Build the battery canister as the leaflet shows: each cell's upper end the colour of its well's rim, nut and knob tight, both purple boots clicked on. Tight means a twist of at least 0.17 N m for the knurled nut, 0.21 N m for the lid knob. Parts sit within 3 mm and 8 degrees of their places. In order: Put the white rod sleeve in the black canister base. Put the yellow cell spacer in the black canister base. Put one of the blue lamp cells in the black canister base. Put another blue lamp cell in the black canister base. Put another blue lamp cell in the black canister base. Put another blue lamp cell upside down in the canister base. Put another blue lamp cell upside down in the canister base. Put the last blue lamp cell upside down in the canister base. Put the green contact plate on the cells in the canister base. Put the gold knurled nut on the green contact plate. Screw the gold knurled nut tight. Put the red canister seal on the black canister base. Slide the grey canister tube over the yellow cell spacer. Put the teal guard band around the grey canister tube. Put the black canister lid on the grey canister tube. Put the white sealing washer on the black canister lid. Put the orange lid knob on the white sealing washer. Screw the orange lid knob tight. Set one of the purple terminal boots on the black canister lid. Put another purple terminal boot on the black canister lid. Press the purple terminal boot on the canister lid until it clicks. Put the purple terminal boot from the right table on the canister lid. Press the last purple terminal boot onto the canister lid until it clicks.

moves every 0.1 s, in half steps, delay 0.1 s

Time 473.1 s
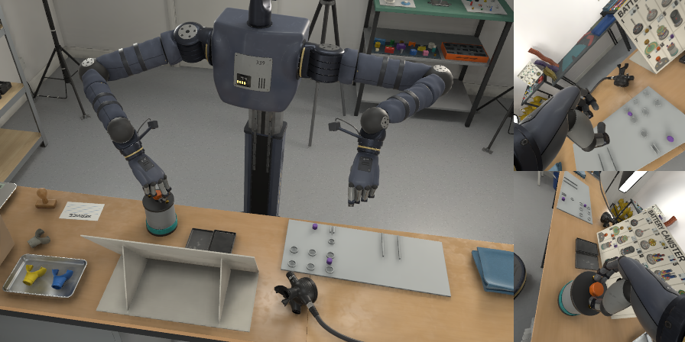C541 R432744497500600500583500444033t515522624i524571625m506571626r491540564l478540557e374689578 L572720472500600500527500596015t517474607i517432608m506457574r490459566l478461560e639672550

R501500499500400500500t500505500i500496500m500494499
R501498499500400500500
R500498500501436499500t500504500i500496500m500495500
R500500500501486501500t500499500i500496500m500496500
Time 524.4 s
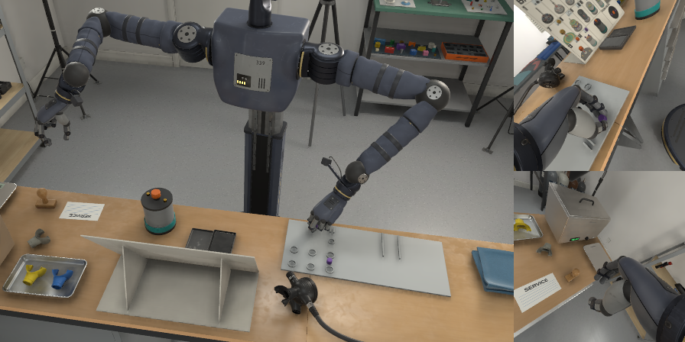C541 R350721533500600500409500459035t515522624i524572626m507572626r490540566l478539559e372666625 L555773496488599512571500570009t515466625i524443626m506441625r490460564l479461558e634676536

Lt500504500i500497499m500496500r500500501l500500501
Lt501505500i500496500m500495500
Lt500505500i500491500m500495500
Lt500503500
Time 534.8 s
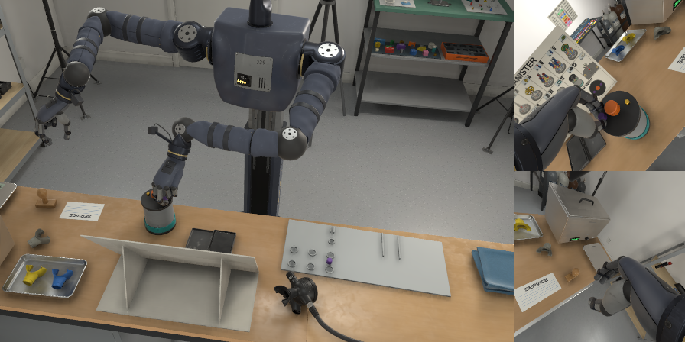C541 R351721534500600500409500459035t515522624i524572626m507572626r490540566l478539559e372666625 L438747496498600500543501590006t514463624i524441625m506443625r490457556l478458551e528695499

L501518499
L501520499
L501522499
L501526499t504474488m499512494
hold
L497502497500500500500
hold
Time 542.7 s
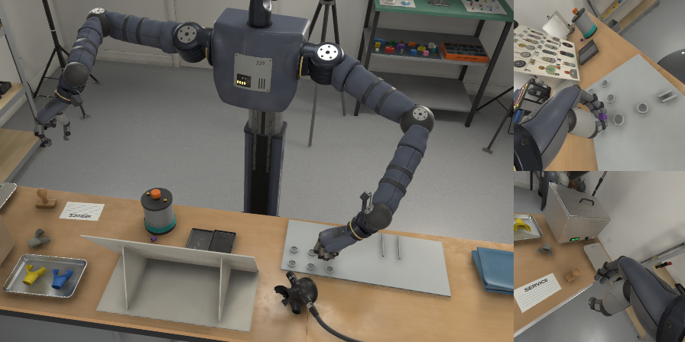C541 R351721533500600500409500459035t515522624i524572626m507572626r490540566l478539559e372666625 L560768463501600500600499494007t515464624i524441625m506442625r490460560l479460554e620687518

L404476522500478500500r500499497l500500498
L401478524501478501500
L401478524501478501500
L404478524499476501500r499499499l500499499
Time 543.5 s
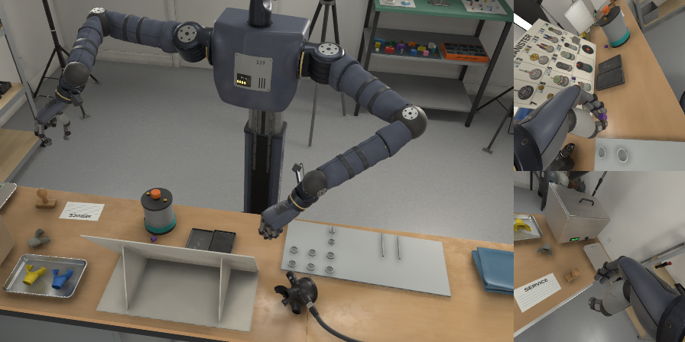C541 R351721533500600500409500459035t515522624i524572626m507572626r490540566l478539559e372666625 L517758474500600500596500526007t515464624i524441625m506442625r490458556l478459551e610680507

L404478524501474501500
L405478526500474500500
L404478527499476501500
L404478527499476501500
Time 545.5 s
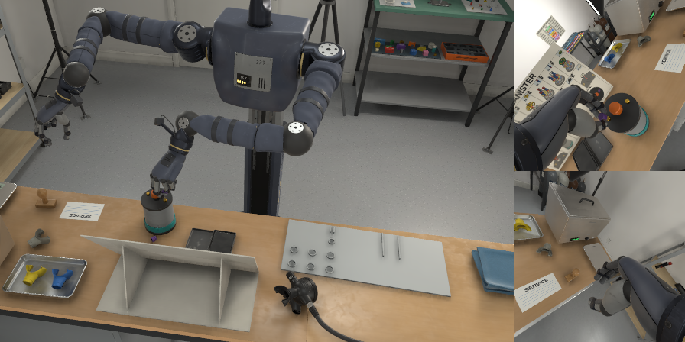C541 R351721533500600500409500459035t515522624i524572626m507572626r490540566l478539559e372666625 L438740496499600500558501581007t515464624i524441625m506442625r490458556l478458551e532687496

L500502500
L501506499501500499500
L500508497
L499510499
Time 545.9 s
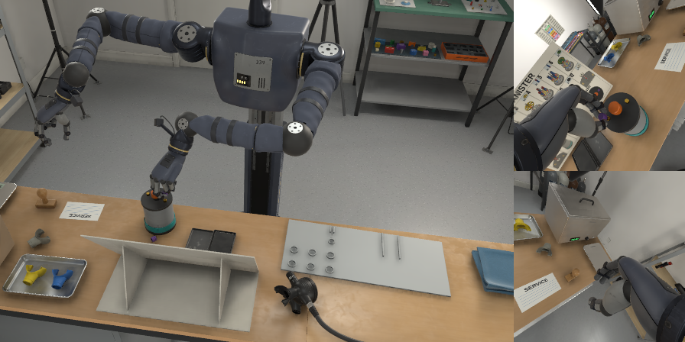C541 R350721533500600500409500459035t515522624i524572626m507572626r490540566l478539559e372666625 L438741496500600500558500581007t515464624i524441625m506442625r490458556l478458551e532688496

L500510500
L500508500
L500508497501500499500
L501510499
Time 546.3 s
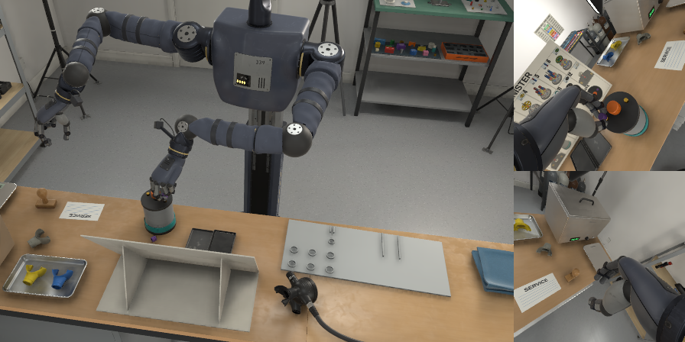C541 R350721533500600500409500459035t515522624i524572626m507572626r490540566l478539559e372666625 L438743496500600500558500581007t515464624i524441625m506442625r490458556l478458551e531689496

L500510500
L500510500
L500510500
L501510501
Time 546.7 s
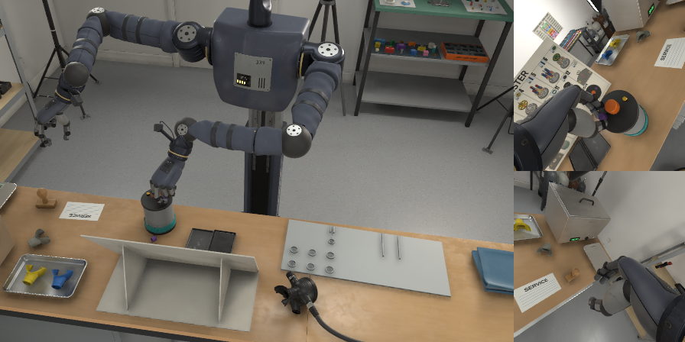C541 R350721533500600500409500459035t515522624i524572626m507572626r490540566l478539559e372666625 L438745496501600501558499581007t515464624i524441625m506442625r490458556l478458551e531690497

L501508501
hold
hold
hold
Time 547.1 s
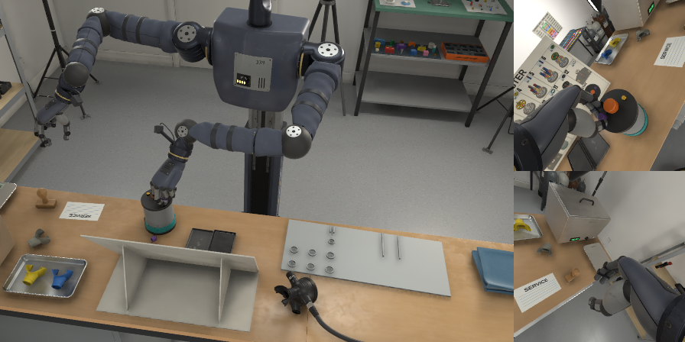C541 R350721533500600500409500459035t515522624i524572626m507572626r490540566l478539559e372666625 L438746496501600501558499581007t515464624i525441625m506442625r490458556l478458551e531691497

hold
Lt501491497i498506498m500505498
Lt500497499i499502499m500502499
Lt500501500i500499500m500499500
Lt500502500i500498500m500498500
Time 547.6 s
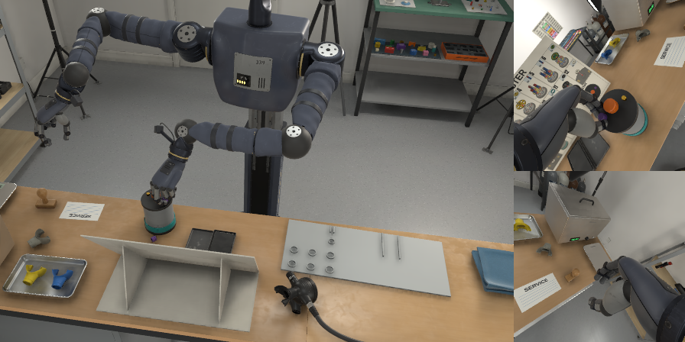C541 R350721533500600500409500459035t515522624i524572626m507572626r490540566l478539559e372666625 L438746496501600501558499581009t515465624i524440625m507441625r490458556l478458551e531691497

Lt500503500i500497500m500497500
Lt500504500i500496500m500496500
Lt500507500i500492500m500492500r500500503l500502504
Lt500506500i500495500m500494500r500501503l500501503
Lr500502507l501502506
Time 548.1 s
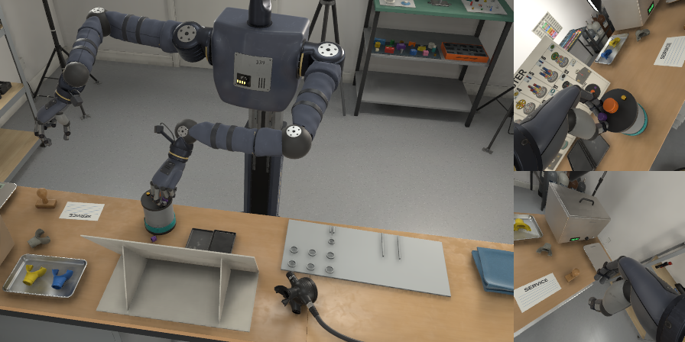C541 R350721533500600500409500459035t515522624i524572626m507572626r490540566l478539559e372666625 L438746496501600501558499581019t515470625i524435625m506436626r490458556l478459551e531691497

Lr500501504l501500503
Ll500500503
Lr500500502l500500502
hold
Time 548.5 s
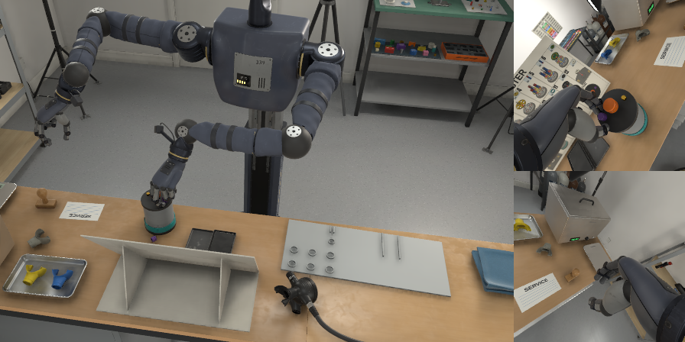C541 R350721533500600500409500459035t515522624i524572626m507572626r490540566l478539559e372666625 L438746496501600501558499581026t515473624i524432625m507432626r490459562l478460557e531691497

Lr500500502
L500498500r500500502l500500501
hold
hold
Lr500500501l501500501
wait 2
L500490500
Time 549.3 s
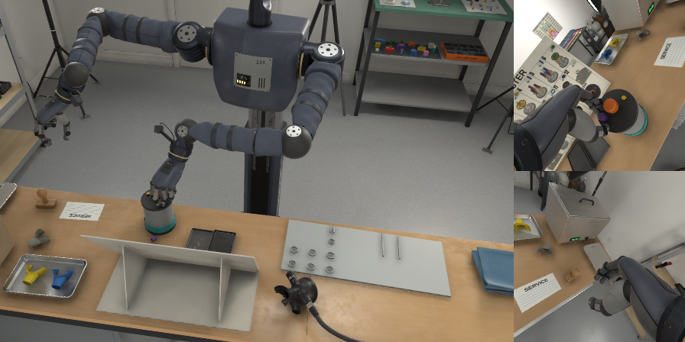C541 R350721533500600500409500459035t515522624i524572626m507572626r490540566l478539559e372666625 L438746496501600501558499581026t515474624i524432625m507432626r490459566l479460559e531691497

L500478500
L503472500
L503472500
L500470500
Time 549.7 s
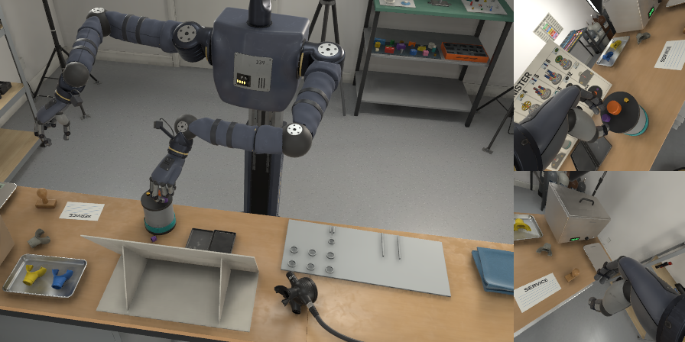C541 R350721533500600500409500459035t515522624i524572626m507572626r490540566l478539559e372666625 L438741496501600501558499581026t515474624i524432625m507432626r490459566l479460560e531689496

L500470500e499478496
L500482500
L500494500
hold
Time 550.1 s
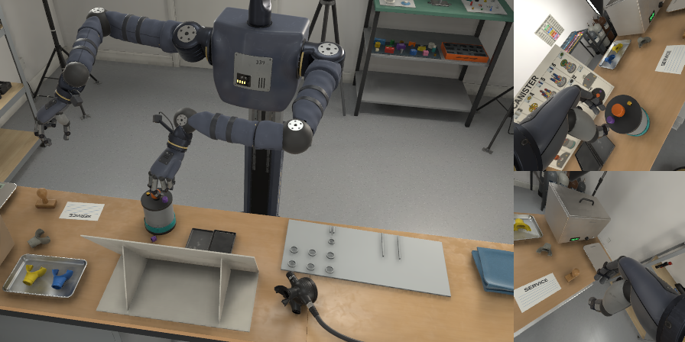C541 R350721533500600500409500459035t515522624i524572626m507572626r490540566l478539559e372666625 L438737496501600501558499581026t515474624i524432625m507432626r490459566l479460560e531686496

hold
Lt504498500i500496501
Lt528486497i501477500m500488503r500502506l500501501
Lt547467485i502450491m500458502r498492534l499500516
Lt546449469i502440479m499430487r493449553l492480539
Lt521442457i501453476m498433477r492405531l482437537
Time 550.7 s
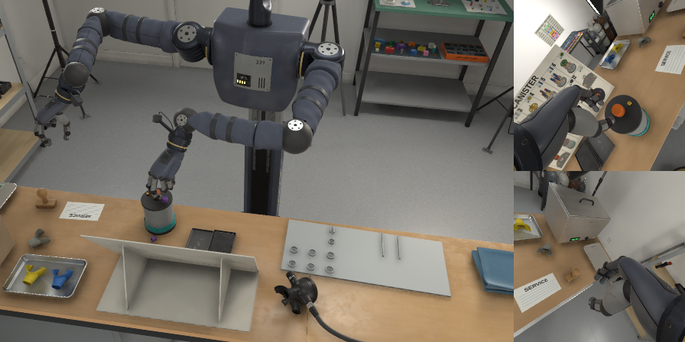C541 R350721533500600500409500459035t515522624i524572626m507572626r490540566l478539559e372666625 L438737496501600501558499581034t542461622i526408626m507417629r490461577l479462563e531686496

Lt495451461i500473480m498460479r494411502l481423513
Li500488489m499486489r499443478l487438487
Lt493490491i499499499m499499499r501484489l496473484
Lt498506506i493522518m499521513r501502501l499493494
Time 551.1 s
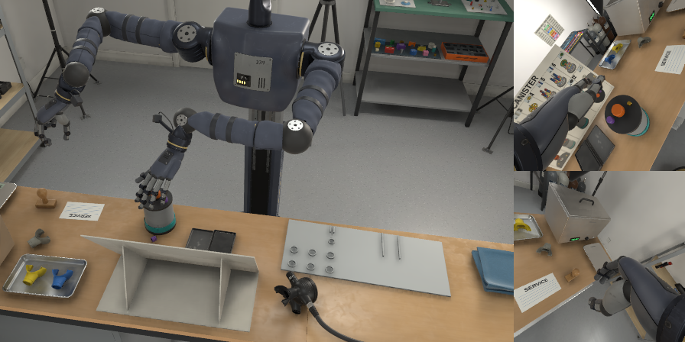C541 R350721533500600500409500459035t515522624i524572626m507572626r490540566l478539559e372666625 L438737496501600501558499581028t561399575i527360600m505352608r482364606l460387595e531686496

Lt495521513i490555529m499568516r502543519l502519512
Lt484535514i493581522m501597484r505586501l511562511
Lt472544503i498571507m502578455r506588464l517578481
Lt470539495i500542497m502537456r505555447l514557459
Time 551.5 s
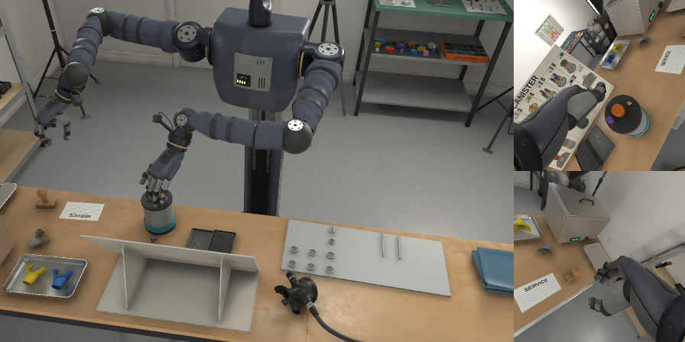C541 R350721533500600500409500459035t515522624i524572626m507572626r490540566l478539559e372666625 L438737496501600501558499581000t552416587i517409628m504420622r485405620l463404603e531686496

Lt479526493i500514497r502516461l510521465
Lm501502493
Li500502500m500500495l501500495
L501506499t498501499i500503499m500500496l500500496
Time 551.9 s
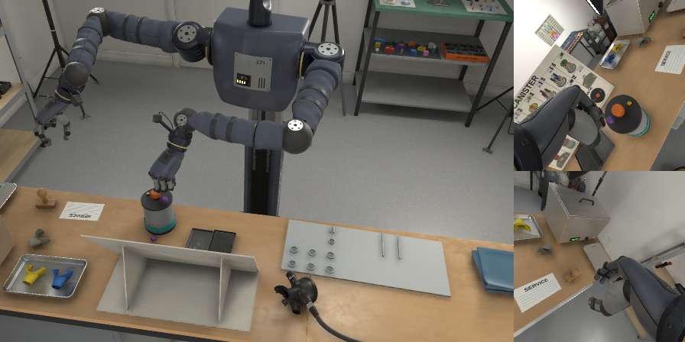C541 R350721533500600500409500459035t515522624i524572626m507572626r490540566l478539559e372666625 L438737496501600501558499581000t523455582i517449625m506457578r490460567l478462564e531686496

L501516499t499501499
L501522499i500501500
L501520499
L501516499
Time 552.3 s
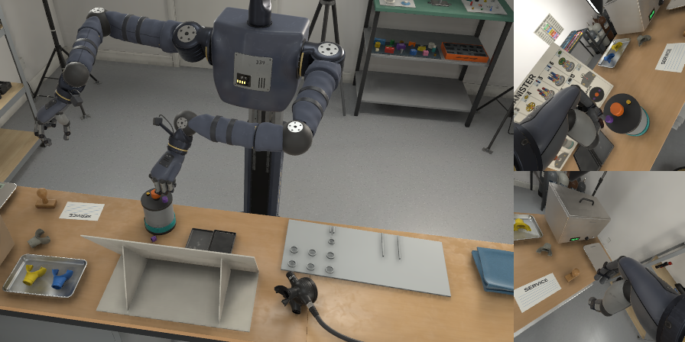C541 R350721533500600500409500459035t515522624i524572626m507572626r490540566l478539559e372666625 L438740495501600501558499581000t521456580i517452625m506457574r490460566l478462560e531687496

hold
hold
hold
L500500500
L499504499
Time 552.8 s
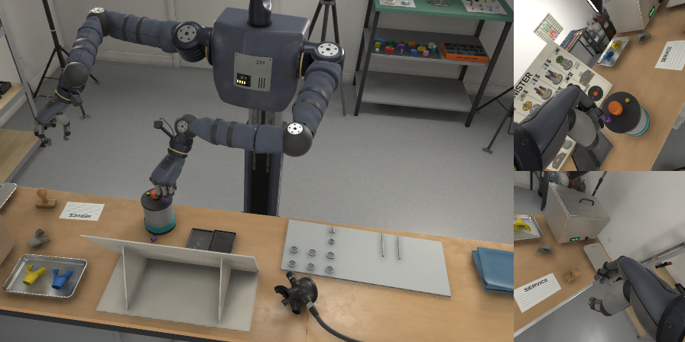C541 R350721533500600500409500459035t515522624i524572626m507572626r490540566l478539559e372666625 L438742495501600501558499581000t521456580i517453624m506457574r490460566l478462560e532688496

L497506500
L500506500
L500506500
L500506500
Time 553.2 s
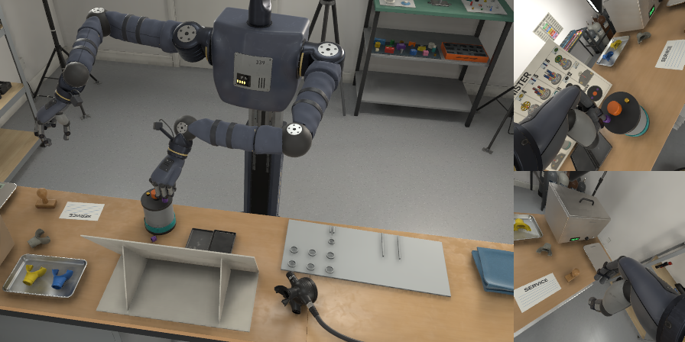C541 R350721533500600500409500459035t515522624i524572626m507572626r490540566l478539559e372666625 L438743495501600501558499581000t521456580i517453624m506457574r490460566l478462560e531689496

L501506501
L501508501
L501510501
L501512501i500498501
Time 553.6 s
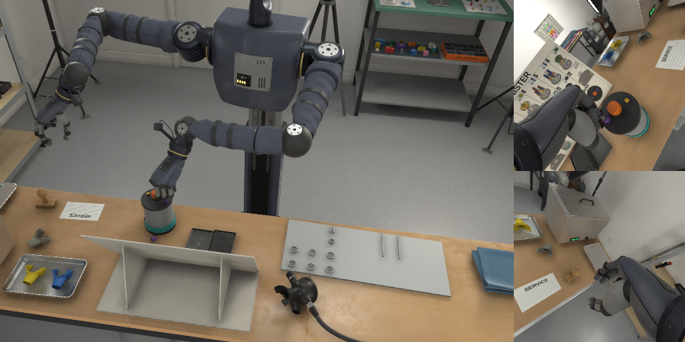C541 R351721533500600500409500459035t515522624i524572626m507572626r490540566l478539559e372666625 L438743495500600500558500581000t521456580i517453624m506457574r490460566l478462560e531690497

L501514501
L501516501
L501520504
L501522504i499497501
L501524504
L499502499500500500500i499496501
Li499495502
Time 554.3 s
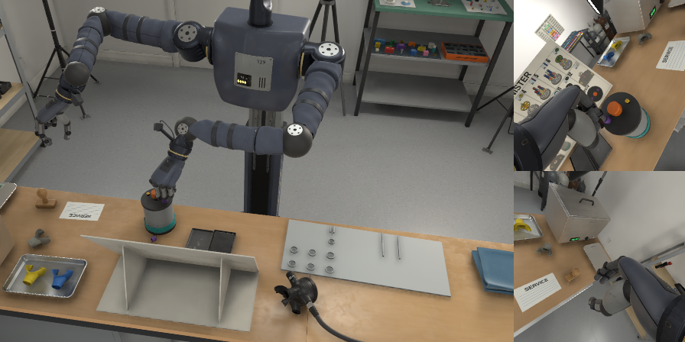C541 R351721534500600500409500459035t515522624i524572626m507572626r490540566l478539559e372666625 L438743495499600500558500581000t521456580i518455624m506457574r490460566l478462560e531690497

hold
Li500498501
L501502501
hold
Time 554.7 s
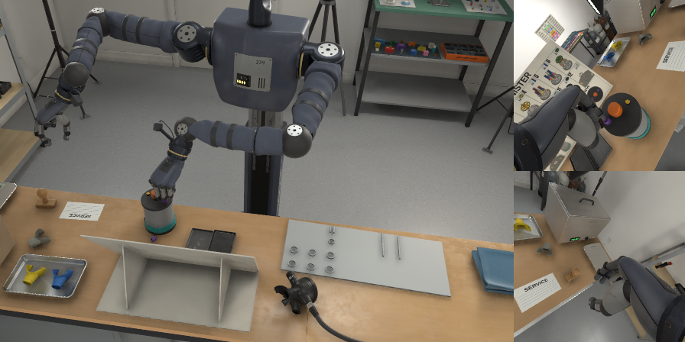C541 R350721533500600500409500459035t515522624i524572626m507572626r490540566l478539559e372666625 L437743494499600500558500581000t521456580i517453624m506457574r490460566l478462560e531690497

R502502496500498500500t500501500i500499500m500499500 L500498500
R514510485500488500500t500506499i500496499m500496499r500500499 L504474499i499498501
R530516473500476497500t500503500i500498500m500498500r500501500 L514450498500498500500i499499500
R540520464500470497500t500507499i500496499m500496499r500500499 L547442493500496500500
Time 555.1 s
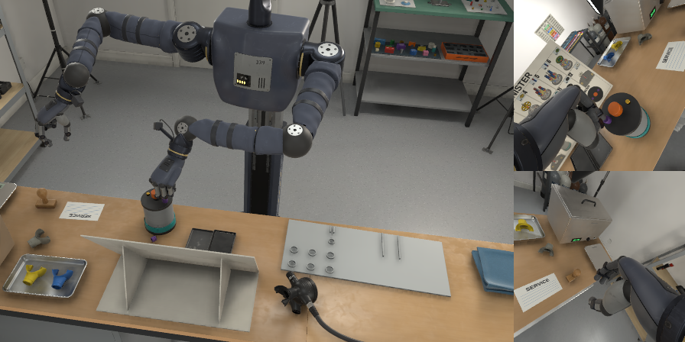C541 R352722532501600500411500455032t515523624i524570625m507570626r490540566l478539559e372667625 L438741495500600500558500581000t521456580i517452625m506457574r490460566l478462560e532689496

R546522459500466497500t500499500i500501500m500501500r500500501 L581448489500494500500i500501500e569472476
R549522456500464497500i500501500m500501500 L597454486500492500500i500501500e583470476
R546522459499464496500 L601456484501490499500e586474482
R545524460499464496500 L600456486501492499500e588474488
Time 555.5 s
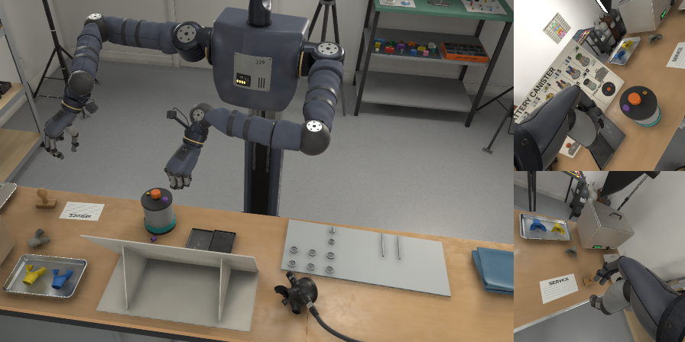C541 R361727523503600501425503434028t515526624i524569625m507569625r490540566l478539559e370670620 L453729492499600499554501584000t521456580i517452625m506457574r490460566l478462560e545683491

R542524463500464497500 L598458487501492499500
R542524463500464497500 L598458487501490499500
R545524463499464496500 L598458487501490499500
R546524464499464496500 L600456486500492497500
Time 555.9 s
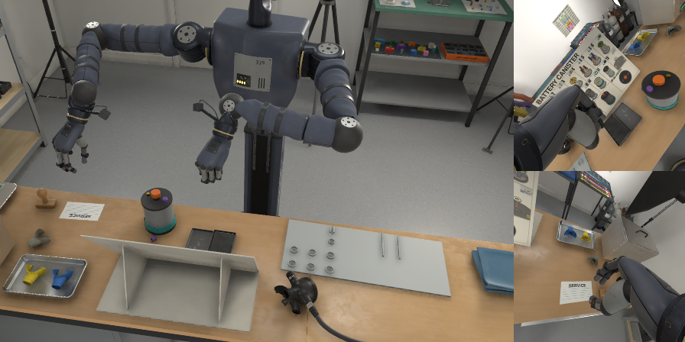C541 R371732514505600502446505416030t515524624i524569625m507569625r490540566l478539559e369675614 L474720489499600500548500588000t521456580i517452624m506457574r490460566l478462560e566678490

R544524466499464496500 L600456486500492497500e597474518
R540524467500464497500 L601458487501492499500e595472528
R540522467500464497500 L600458486501492499500e596474535
R541522468499464496500 L600458486500492500500e594478542
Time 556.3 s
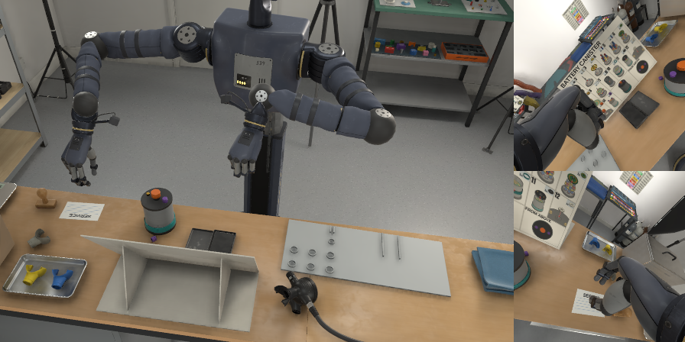C541 R381738506507600504472506404030t515524624i524569625m507569625r490540566l478539559e369680607 L497710486500600500543500590000t521456580i517452624m506457574r490460566l478462560e587673494

R543524470499464496500 L598458487500490500500e591482550
R541522468499464496500 L598456487501490499500
R541522471500464497500 L598458487501492499500
R540522472500464497500 L597458486501492499500
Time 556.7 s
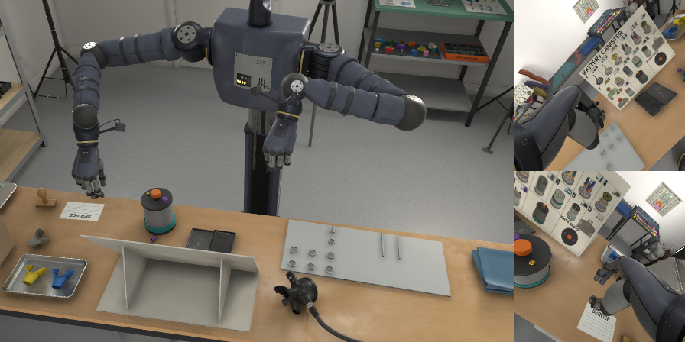C541 R390743499509599506500506400030t515524624i524569625m507569625r490540566l478539559e370686599 L519701483500600500536500593000t521456580i517452624m506457574r490460566l478462560e608669505

R540522472499464496500 L597458486500492497500
R540522472499464496500 L597458486499492499500
R540524475500464497500 L593460487500492500500
R540522475500464497500 L576468491501492499500
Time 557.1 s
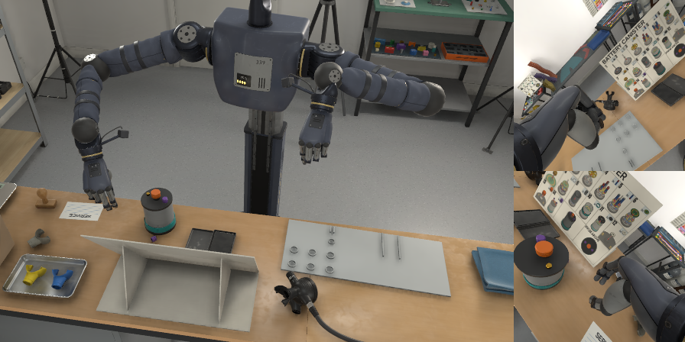C541 R399748493510599509528506404030t515524624i524569625m507569625r490540566l478539559e372692589 L540691479500600500530500595000t521456580i517452624m506457574r490460566l478462560e624667520

R538522477499464496500 L553476493
R538522477499464496500 L526488496500498500500
R537524478500464497500e521516452 L506496497
R537522478500464497500 L499500499
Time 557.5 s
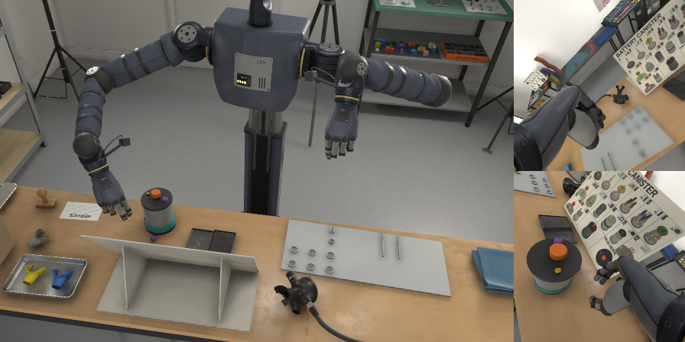C541 R408753488510599511554504416030t515524624i524569625m507569625r490540566l478539559e376698579 L553686478500600500527500596000t521456580i517452624m506457574r490460566l478462560e630667529

R538522479500464497500
R539522481499464496500
R539522484499464496500
R538520485500464497500
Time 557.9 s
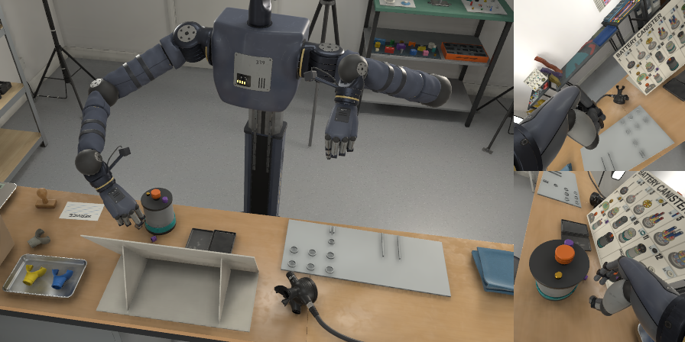C541 R416758483509599514575502434030t515524624i524569625m507569625r490540566l478539559e382702568 L553686477500600500527500596000t521456580i517452624m506457574r490460566l478462560e630667529

R535520485499466499500
R531518486499470499500
R523514490500476497500
R514508495501486499500
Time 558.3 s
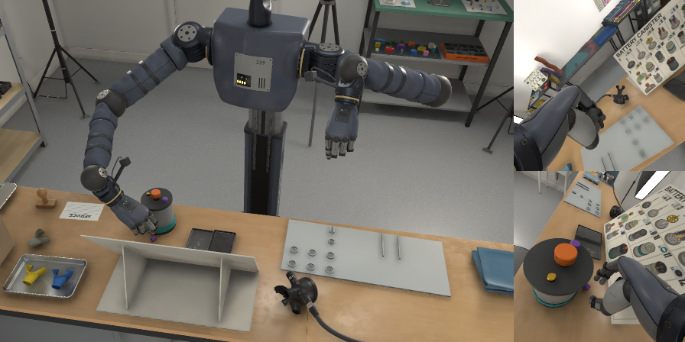C541 R424763480507599515590500456030t515524624i524569625m507569625r490540566l478539559e390705557 L553686478500600500527500596000t521456580i517452624m506457574r490460566l478462560e630667529

R504502499500496500500
hold
hold
hold
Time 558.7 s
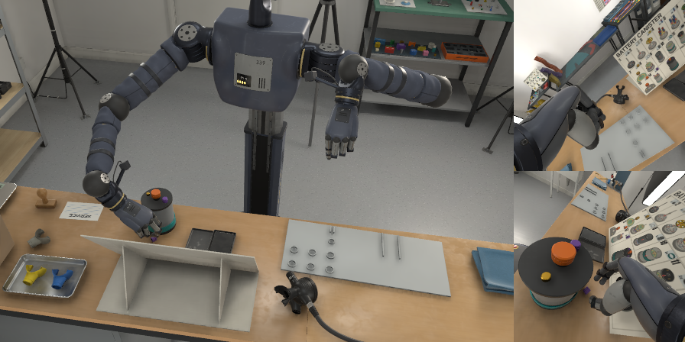C541 R426764479507598516592500462030t515524624i524569625m507569625r490540566l478539559e392706555 L553686478500600500527500596000t521456580i517452624m506457574r490460566l478462560e630667529

hold
hold
Rt500496501i500505501m499496498
Rt500485502i498517502m498483486
Rt500473501i494528500m499477470
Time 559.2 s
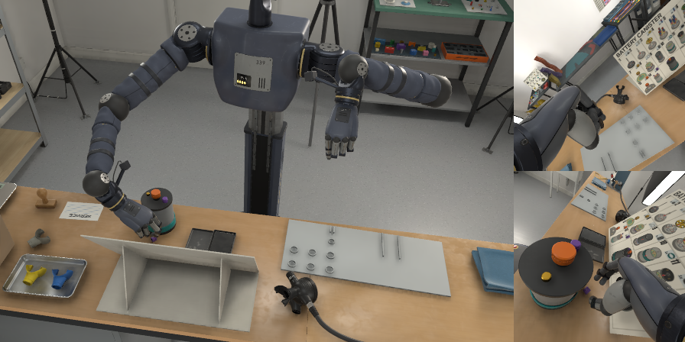C541 R426764479507598516592500462032t515522624i524572626m506567624r490540566l478539559e392706555 L553686478500600500527500596000t521456580i517452624m506457574r490460566l478462560e630667529

Rt500470499i493526499m500480459
Rt500477497i494520497m501492468
Rm501499482
Rm501499492
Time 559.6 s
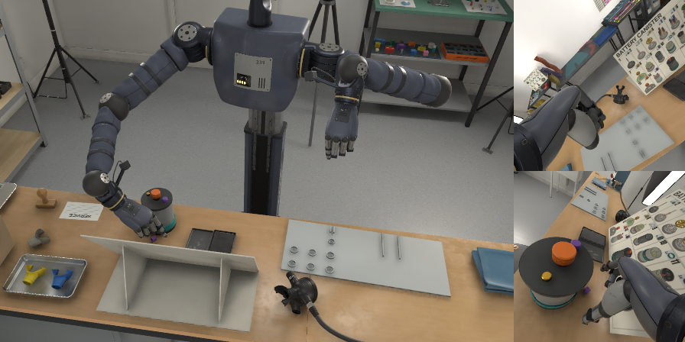C541 R426764479507598516592500462068t515490624i516604624m506544581r490540566l478539559e392706555 L553686478500600500527500596000t521456580i517452624m506457574r490460566l478462560e630667529

Rm500499495
Rt500503501i499496501m500499497
Rt500511501i499488501
Ri499488501
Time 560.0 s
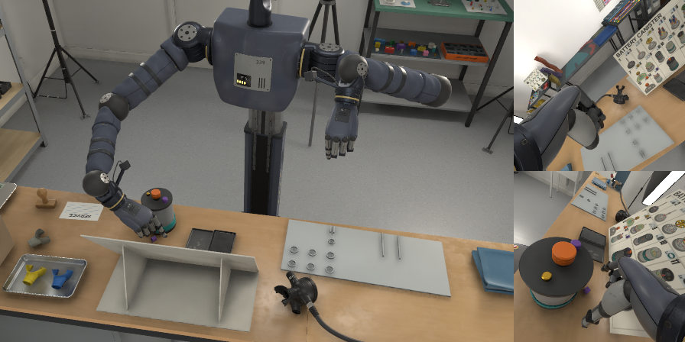C541 R426764479507598516592500462068t515489624i515601625m506543574r490540566l478539559e392706555 L553686478500600500527500596000t521456580i517452624m506457574r490460566l478462560e630667529

Rt500513500i500491499
Rt500511500i500491500
Rt500513500i500489500
Rt500513500i500488500
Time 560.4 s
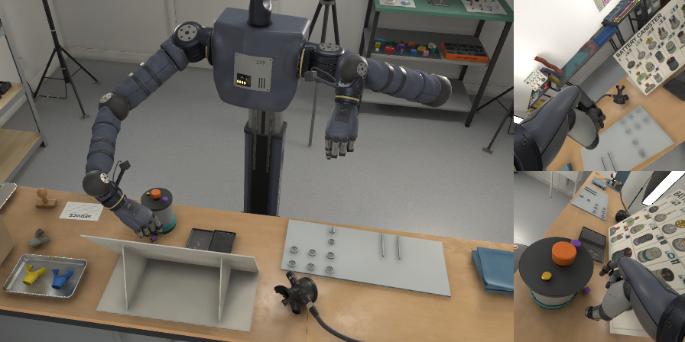C541 R426764479507598516592500462044t515505624i515587626m506543574r490540566l478539559e392706555 L553686478500600500527500596000t521456580i517452624m506457574r490460566l478462560e630667529

Rt500511500i500489500
Rt500510500i500488500
Rt500509500i500493500
Rt500509500i500494500
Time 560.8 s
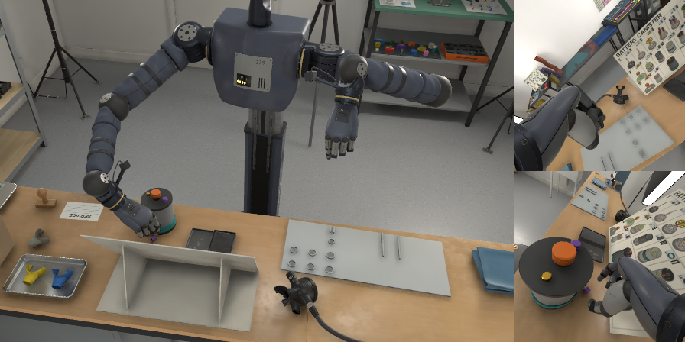C541 R426764479507598516592500462023t515519624i515572626m506543574r490540566l478539559e392706555 L553686478500600500527500596000t521456580i517452624m506457574r490460566l478462560e630667529

Rt501502500i501493499r500500499
Rt501513496i502481495m500500498r500500497l500501498
Rt500503499i500496499m500501500r500500499l501500500
R500502500500502500500t501513497i501490497m500500498r500500499l501500499
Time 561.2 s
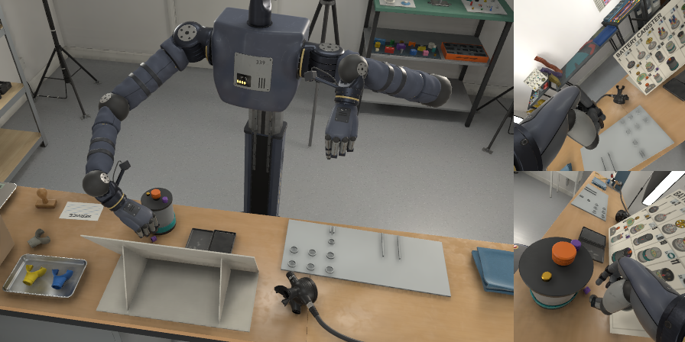C541 R426764479507598516592500462006t515529623i516559623m506543573r490540565l478539558e392706555 L553686478500600500527500596000t521456580i517452624m506457574r490460566l478462560e630667529

R501506501501510499500t500495502i499510503m500500501r500500502l500500501
R501512504504520499500i499508502r500500501l500500501
R501516504506528497500t499493502
R504518504504532496500
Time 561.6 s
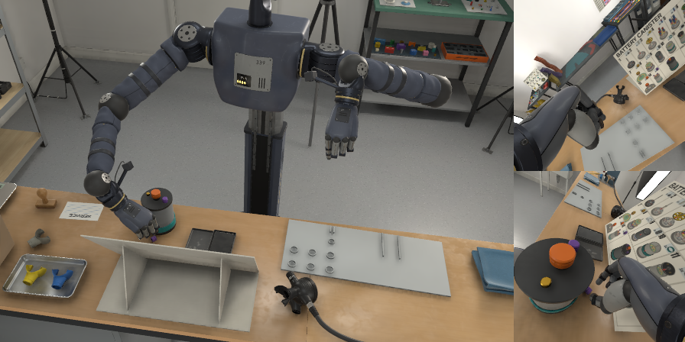C541 R426766480509598517588500452011t515528624i515566625m506543574r490540566l479539559e392707557 L553686478500600500527500596000t521456580i517452624m506457574r490460566l478462560e630667529

R504520504504534496500
R504518504504532496500e487504525
R503514503504528496500
R503512503503522497500
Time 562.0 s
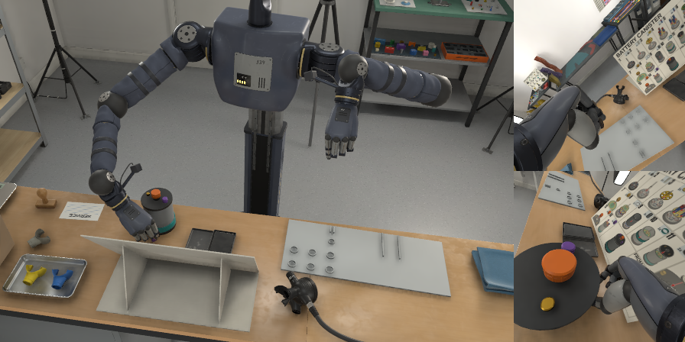C541 R427770480517597518573500432014t515526624i515567625m506544574r490540566l479539560e389709562 L553686478500600500527500596000t521456580i517452624m506457574r490460566l478462560e630667529

hold
R499502501500504500500
hold
hold
